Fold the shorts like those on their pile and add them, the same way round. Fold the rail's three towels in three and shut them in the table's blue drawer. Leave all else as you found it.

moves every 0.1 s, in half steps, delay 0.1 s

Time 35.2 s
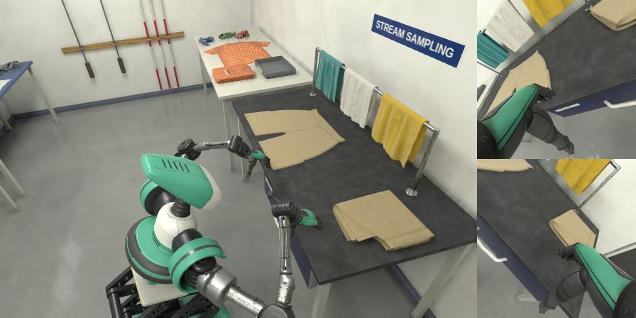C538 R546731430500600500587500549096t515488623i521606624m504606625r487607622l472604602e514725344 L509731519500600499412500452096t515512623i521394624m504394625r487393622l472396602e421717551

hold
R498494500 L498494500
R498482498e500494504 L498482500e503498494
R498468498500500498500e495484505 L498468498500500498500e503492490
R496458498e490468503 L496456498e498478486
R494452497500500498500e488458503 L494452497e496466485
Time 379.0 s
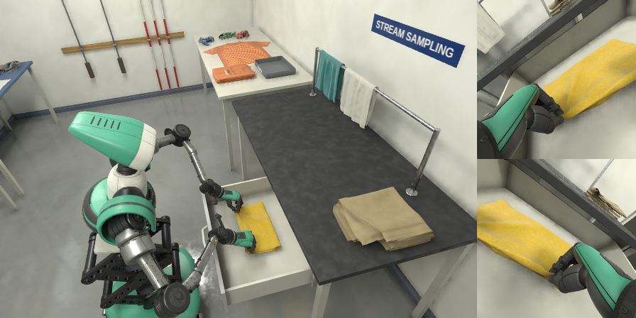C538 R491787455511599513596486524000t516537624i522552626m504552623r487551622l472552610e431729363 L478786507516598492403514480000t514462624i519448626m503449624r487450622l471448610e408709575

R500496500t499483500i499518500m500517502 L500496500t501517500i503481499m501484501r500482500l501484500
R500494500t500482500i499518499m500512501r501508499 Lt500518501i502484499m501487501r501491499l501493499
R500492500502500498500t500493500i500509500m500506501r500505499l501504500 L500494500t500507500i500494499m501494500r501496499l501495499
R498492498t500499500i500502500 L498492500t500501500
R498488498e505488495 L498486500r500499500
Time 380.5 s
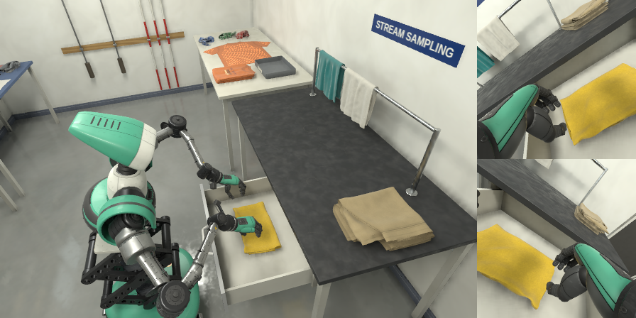C538 R495760454515598515595482527035t515522624i521572625m504572626r488572621l473574609e434719359 L481760510520598493404518476034t515478624i521428625m504429625r488428621l473426609e405697579

R516436502 L513436512500500498500
R516440502500500498500 L513440512500500498500
R516446502500500496500 L513446510502500498500e496474503
R514452502 L513452510502500498500e496474503
R512460501 L511460507500500498500
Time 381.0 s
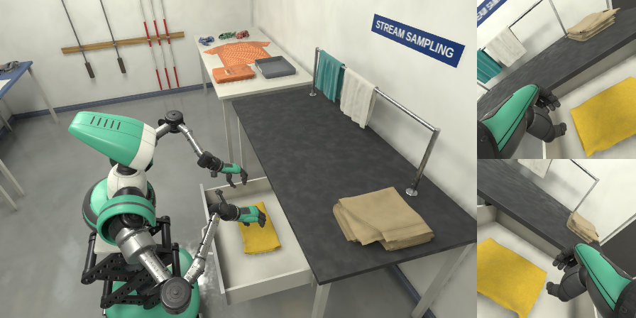C538 R500744454517597516594479526035t515522624i521572625m504572626r488572621l473574609e437715360 L484744513522597494405520476034t515478624i521428625m504429625r488428621l473426609e403691581

R506474501 L507476505
hold
L500498500
hold
R502498498t500498500i500502500m500502500r500502500l500502500 L500498500t500502500i500498500m500498500r500498500l500498500
R508488499506504499500 L505490505497498496500
R514478498512506497500 L511478509491494493500
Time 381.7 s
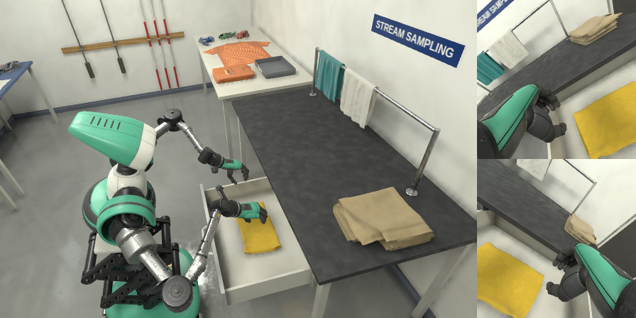C538 R501740455517597516594479526035t515522624i521572625m504572626r488572621l473574609e439714361 L486740514523597494405521476035t515478624i521428625m504428625r488428622l473426609e402688581

R519470496517508496500 L517468512487492490500l500499500
R525464497519510496500 L521464513485490488500
R529460497521512496500 L526462515484490486500
R534458500523512495500 L530460518482488484500
R538460499525512495500 L534460520480488481500e492498503
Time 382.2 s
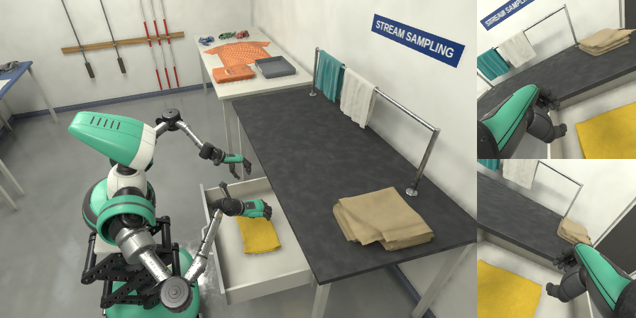C538 R507732454521593528595474515038t515520624i521574625m504574626r487574621l473576609e438713360 L491732516532594486409526467038t515480624i521427625m504427625r488426622l472424609e399688583

R542464499527514495500 L538462521478486481500
R546468500529516495500e503502504 L542466521478486481500
R548474500529516493500 L546474522478486481500
R552482500529516493500 L548482522478486481500
R554490503531516494500 L550492522476486481500
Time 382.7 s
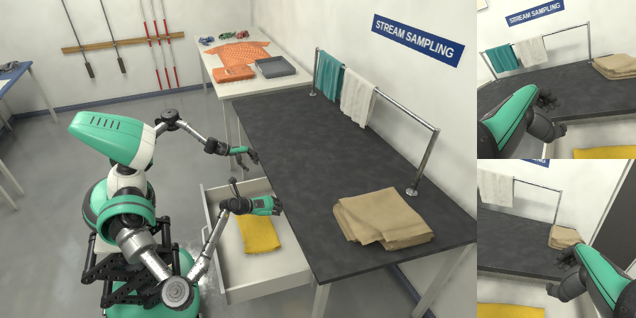C538 R519722455530583547595468496039t515520624i521574625m504574626r487574621l473576609e439714362 L502722521549583473419532451038t515480624i521427625m504427625r488426622l472424609e398689584

R558494503531516494500 L554494523476484479500
R560496505529516493500 L555496525476484479500
R562496505529516493500 L556496523478486481500e520520488
R562498507529514493500 L556498523478486481500e524518485
R562500507527514495500 L556498521480486481500
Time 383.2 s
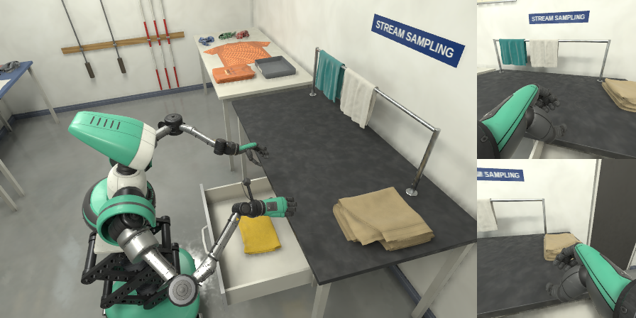C538 R534720457541567562591468474039t515520624i521574625m504574626r487574621l473576609e441721368 L517720527566567465432532434038t515480624i521427625m504427625r488426622l472424609e402695582

R560500507525514495500 L556500521482488484500
R555498509523514495500e513520542 L552500518484488484500
R549500508521512494500 L546502518484490486500
R544498505517510496500 L540500515485490488500
R536502504512508497500 L535502512489492491500
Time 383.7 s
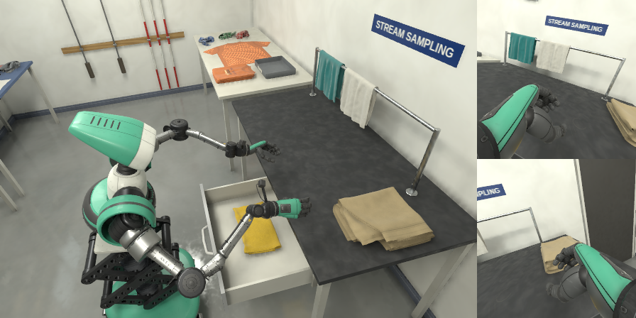C538 R550720459551550570586472458039t515520624i521574625m504574626r487574621l473576609e445727379 L532720532578551463444529422038t515480624i521427625m504427625r488426622l472424609e408701576

R522498503508506497500 L519500506495496493500
L506498503
hold
R498498500
hold
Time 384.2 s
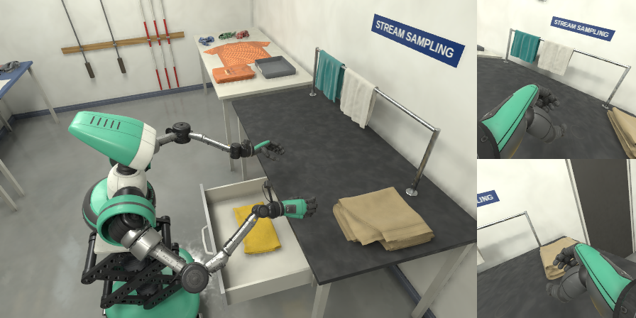C538 R555720460555545571584473452039t515520624i521574625m504574626r487574621l473576609e446730384 L536720534581545463448527419038t515480624i521427625m504427625r488426622l472424609e411704574

B501505500
B504513500
B507523500
B509532500
B511541500
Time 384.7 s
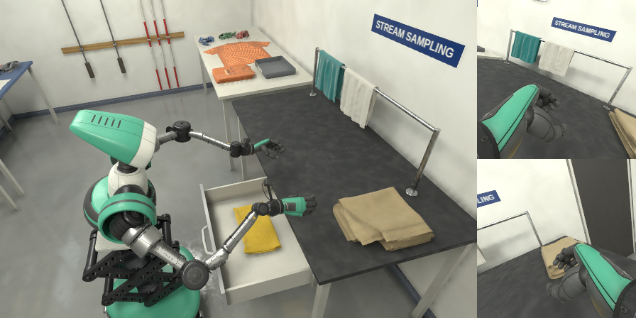C538 R555720464555545571584473452039t515520624i521574625m504574626r487574621l473576609e447730389 L536719538581545463448527419038t515480624i521427625m504427625r488426622l472424609e411704579

B513548500
B515555500
B517561500
B518565501
B519568501
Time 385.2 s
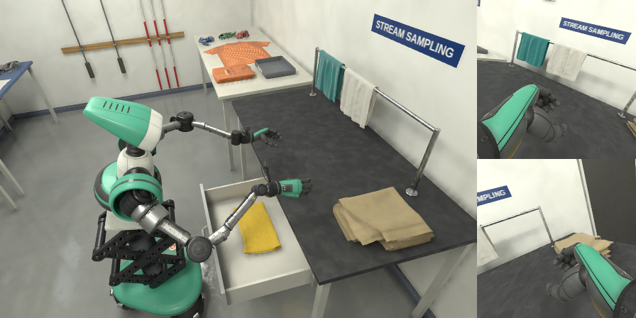C538 R556720492555545571584473452039t515520624i521574625m504574626r487574621l473576609e447730416 L537719565581545463448527419038t515480624i521427625m504427625r488426622l472424609e412704606

B519569500
B520569500
B519567500
B518564500
B516560500
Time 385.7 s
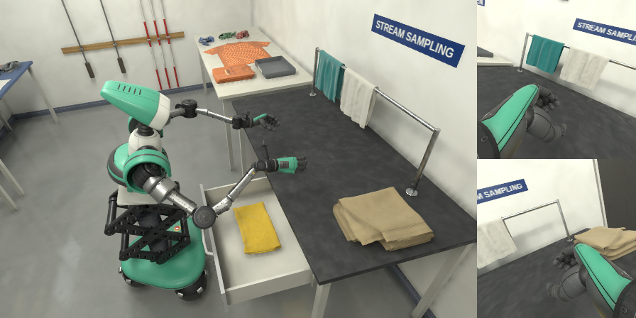C538 R557720529554545571584473453039t515520624i521574625m504574626r487574621l473576609e448730453 L538720603581545463448527419038t515480624i521427625m504427625r488426622l472424609e413704643

B515555501
R498498498 B513548501
B511540500
B509531500
B506521500
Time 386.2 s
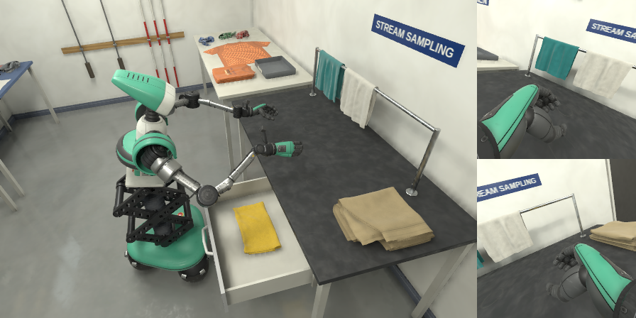C538 R557720558554545571584473453039t515520624i521574625m504574626r487574621l473576609e449730481 L539720632581545463448527419038t515480624i521427625m504427625r488426622l472424609e413704671

B503511500
B502504500
B504501500
B507500500
B511500500
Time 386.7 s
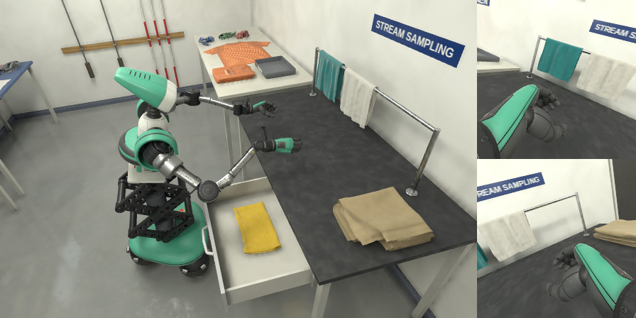C538 R558720564554545571584473453039t515520624i521574625m504574626r487574621l473576609e450730487 L539719637581545463448527419038t515480624i521427625m504427625r488426622l472424609e414704677

B515500501
B519500500
B522499500
B525500500
B528500501
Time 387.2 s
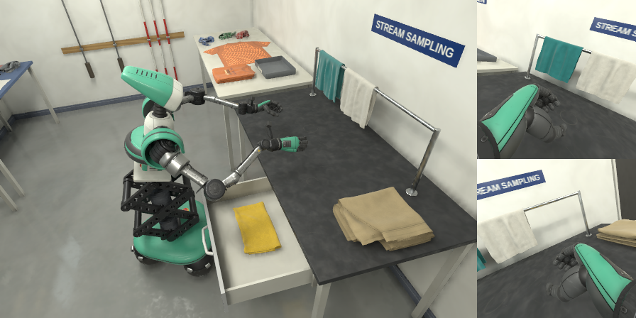C538 R566720566554545571584473453039t515520624i521574625m504574626r487574621l473576609e458730490 L547720640581545463448527419038t515480624i521427625m504427625r488426622l472424609e422704679

B531500500
B533500500
B535501500
L500500500 B537501501
B538500501
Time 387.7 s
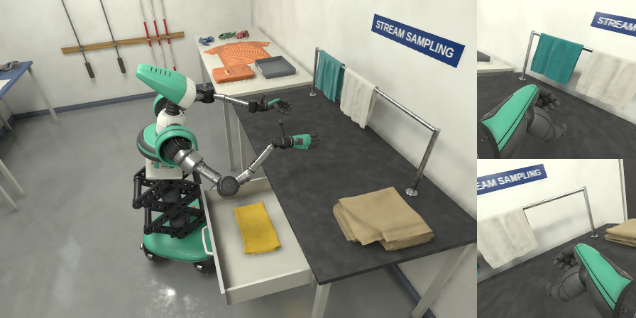C538 R582720570554545571584473453039t515520624i521574625m504574626r487574621l473576609e474730494 L563720644581545464449527419038t515480624i521427625m504427625r488426622l472424609e437704684

B538500500
B538500500
B538501500
B538501501
B537500500
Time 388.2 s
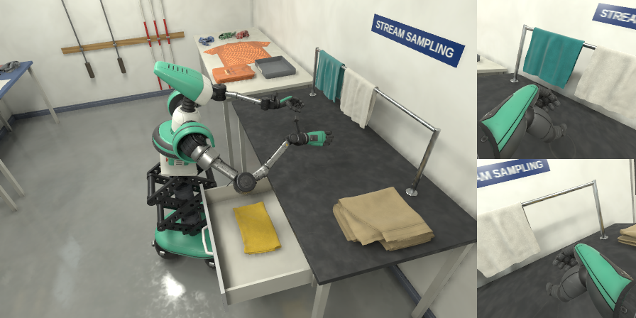C538 R601720576554545571584473453039t515520624i521574625m504574626r487574621l473576609e493730499 L582720649581545464449527419038t515480624i521427625m504427625r488426622l472424609e456704689

B536500500
B534500500
B531501501
B528500501
B526500500
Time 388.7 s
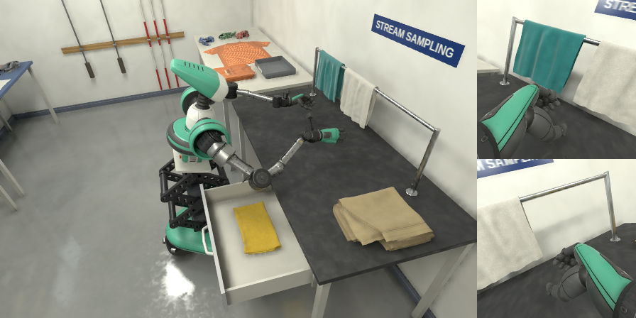C538 R619720581554545571584473453039t515520624i521574625m504574626r487574621l473576609e511730504 L600720654581545464449527419038t515480624i521427625m504427625r488426622l472424609e474704693

B523500500
B519501500
B515500500
B512500500
B508500500
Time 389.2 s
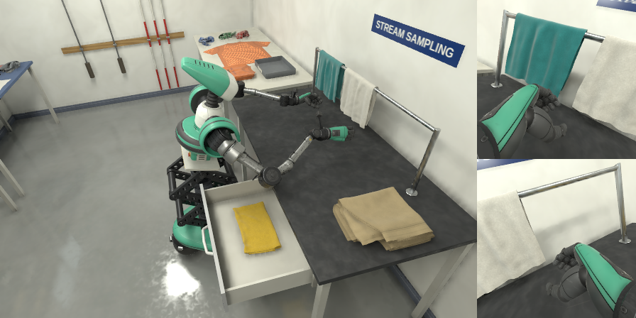C538 R630720584554545571584473453039t515520624i521574625m504574626r487574621l473576609e522730507 L611720657581545464449527418038t515480624i521427625m504427625r488426622l472424609e485704696

B504500500
hold
hold
hold
hold
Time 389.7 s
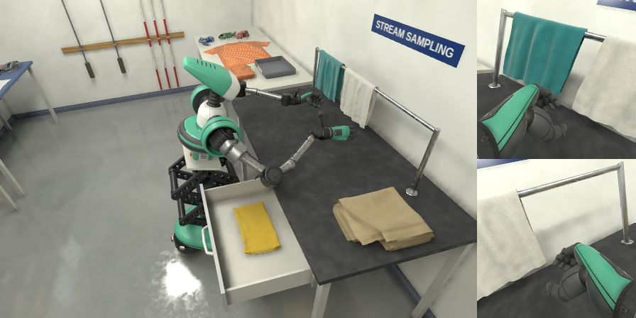C538 R632720584554545571584473453039t515520624i521574625m504574626r487574621l473576609e524730507 L612720658582545464449527418038t515480624i521427625m504427625r488426622l472424609e487704697

R508502503 L510502499
R516502504 L520502498
R522504505 L527504497
R526506505 L531506498
R527506507 L532508498
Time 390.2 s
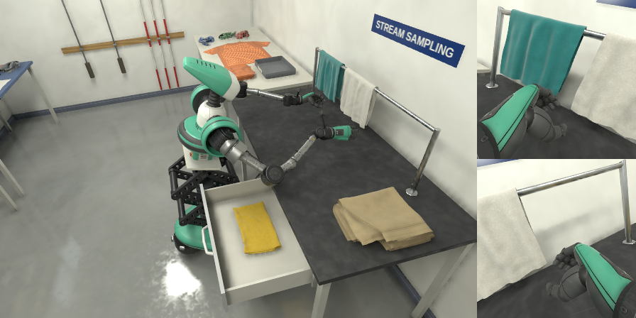C538 R635721585554545571584473453039t515520624i521574625m504574626r487574621l473576609e525729509 L616720657582545464449527419038t515480624i521427625m504427625r488426622l472424609e489704695

R527504507 L534506498
R529506510500498500500 L534506498500498500500
R531506508 L536506500e526496471
R531508508 L536508504
R533508508 L537508507
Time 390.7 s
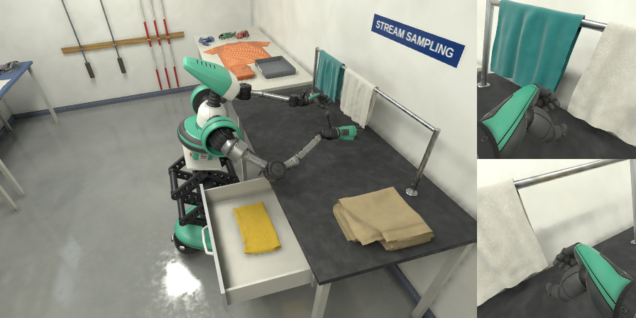C538 R642722587553545572585473454039t515520624i521574625m504574626r487574621l473576609e528727515 L625723657582545464449527418038t515480624i521427625m504427625r488426622l472424609e495705688

R535508510 L537508507
R535508510 L537508509
R533508510 L535508508
R527508511 L530506506
R515504510 L518502500
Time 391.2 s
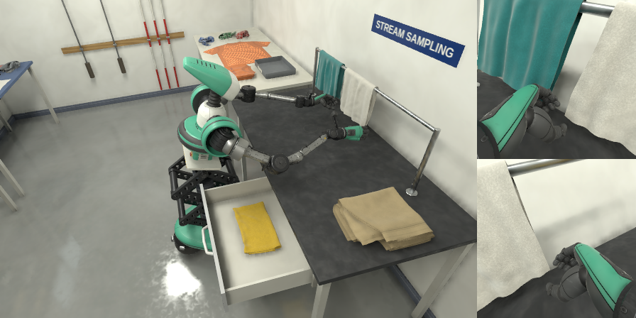C538 R651725590553545572585473454039t515520624i521574625m504574626r487574621l473576609e533723524 L635725659582545464449527418038t515480624i521427625m504427625r488426622l472424609e502705678

R505500511 L511498493
R498498516 L508498487
R496498518502500500500 L506498481
R496500518 L504500480
R494500517 L504498480
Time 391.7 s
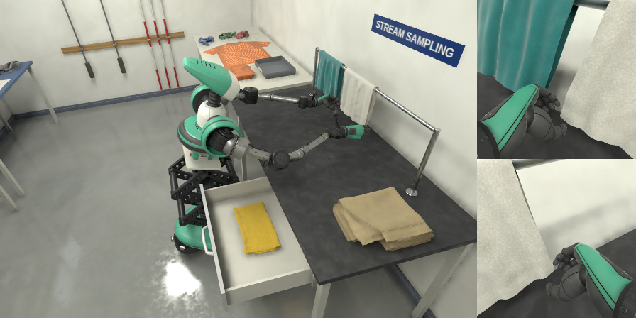C538 R653725594553545572585473454039t515520624i521574625m504574626r487574621l473576609e534722528 L639726657582545464449527418038t515480624i521427625m504427625r488426622l472424609e505705673

R492498517e502500504 L502496480e505492491
R490496513 L500496482
R493494509 L500496486
R493494507 L499498490
R493490505 L499496494
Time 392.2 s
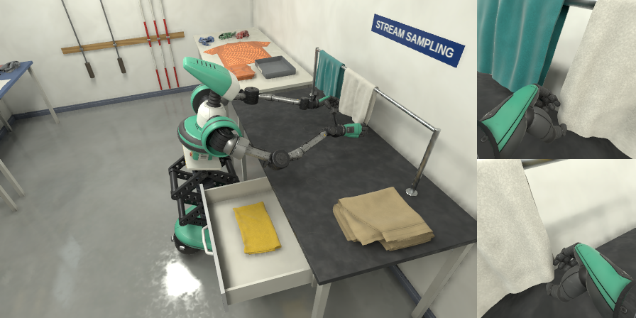C538 R651725597553545572585474454039t515520624i521574625m504574626r487574621l473576609e533723530 L640725652582545464449527418038t515480624i521427625m504427625r488426622l472424609e506705671

R494488501 L498494496
R496486502 L498492498
R496484502 L498492498
R498484502 L498494498
R498486500 L498494500
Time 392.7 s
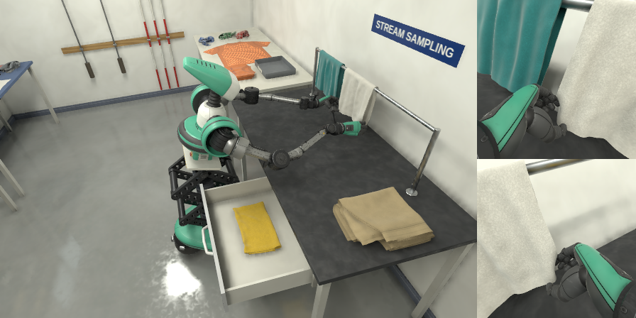C538 R650722598553545572585474454039t515520624i521574625m504574626r487574621l473576609e534723529 L639724651582545464449527418038t515480624i521427625m504427625r488426622l472424609e506704671

L498496500
hold
hold
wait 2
R502498500 L502498500
R504498502 L506498501
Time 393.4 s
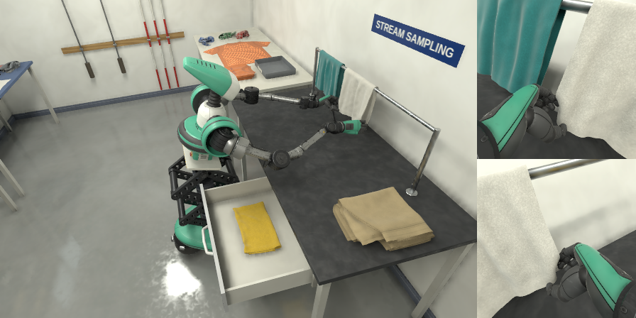C538 R650720598553545572585474454039t515520624i521574625m504574626r487574621l473576609e534722529 L639723651582545464449527418038t515480624i521427625m504427625r488426622l472424609e506704671

R505498505 L508498501
R508500503 L508498499
R508498503 L506498501
R506498503 L506498501
hold
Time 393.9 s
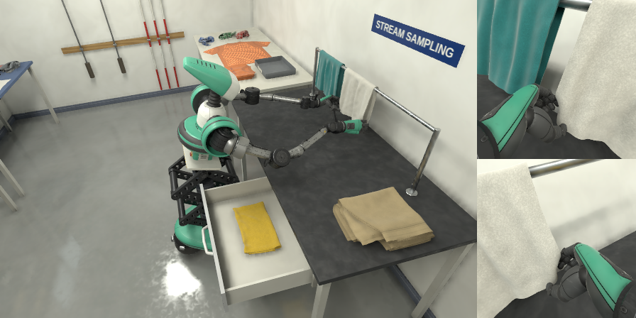C538 R652720599553545572585474454039t515520624i521574625m504574626r487574621l473576609e535721531 L641723651582545464449527418038t515480624i521427625m504427625r488426622l472424609e507704668

hold
R500500500
hold
L500500500
hold
Rt500502500i500497500m500497500r500498500l500498500 Lt500498500i500502500m500502500r500503500l500502500
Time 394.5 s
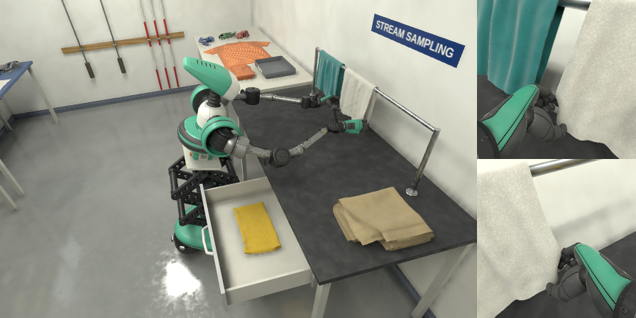C538 R652720599553545572585474454039t515520624i521574625m504574626r487574621l473576609e535721532 L642723651582545464449527418038t515480624i521427625m504427625r488426622l472424609e507704667

Rt500505500i500495500m500494500r500496500l500496500 L500498498t500496500i500504500m500504500r500505500l500505500
R498498502r500496500 L500498496t500496500m500504500r500505500
R498498504t500504500i500495500m500494499r500496500l500496500 Lt500496500i500504500m500504500r500505500l500505500
Rt500503500i500495500m500494499r500496500l500495500 L498498496t500497500i500504500m500504500r500505500l500505500
R500500504t500503500i500495500m500495500r500496500l500495500 Lt500497500i500504500m500504500r500505500l500505500
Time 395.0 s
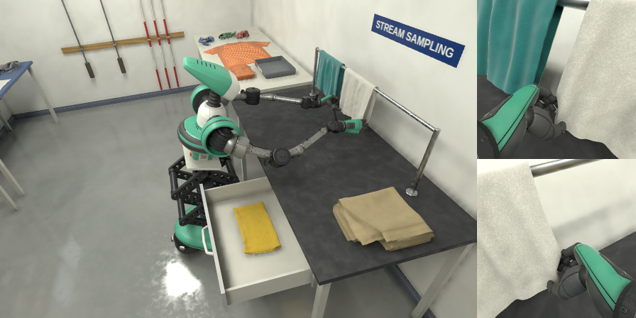C538 R652720600553545572585474454026t515525624i521567625m504566625r488569621l473571609e535721532 L642723651582545464449527418029t515475624i521431625m504432625r488433622l472430609e508704667

Rt500503500i500495500m500496500r500496500l500495500 L500500496t500497500i500504500m500504500r500505500l500505500
Rt500503500i500495500m500496500r500496500l500495500 Lt500496500i500504500m500504500r500505500l500506500
Rt500504500i500495500m500495500r500496500l500494500 Lt500496500i500504500m500504500r500505500l500506500
R498498500t500504500i500495500m500496500r500496500l500494500 Lt500496500i500504500m500504500r500505500l500506500
Rt500504500i500495500m500495500r500496500l500494500 Lt500496500i500504500m500504500r500505500l500506500
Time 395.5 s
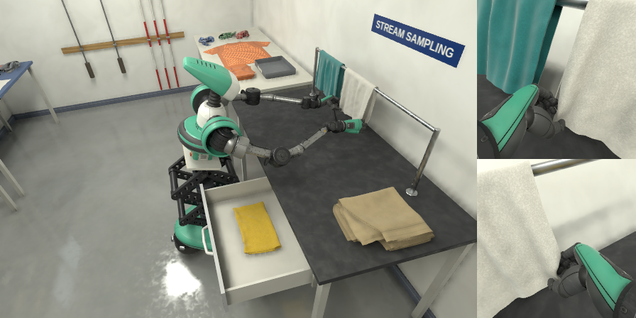C538 R652720600553545572585474454014t515530624i521560626m504559625r488562621l472562610e535721532 L642723650582545464449527418017t515470624i521438625m504438625r488441622l472439609e508704666

Rt500504500i500494500m500495500r500496500l500494500 Lt500496500i500504500m500504500r500505500l500506500
Rt500504500i500494500m500495500r500496500l500494500 Lt500496500i500505500m500505500r500505500l500506500
Rt500504500i500494499m500495500r500496500l500494500 Lt500496500i500505500m500505500r500505500l501506500
Rt500505500i500493499m500495500r500496500l500494500 Lt500495500i500505500m500505500r500505500l501505500
Rt500507500m500494500r500496500 Lt500495500i500506500m500506500r500505500
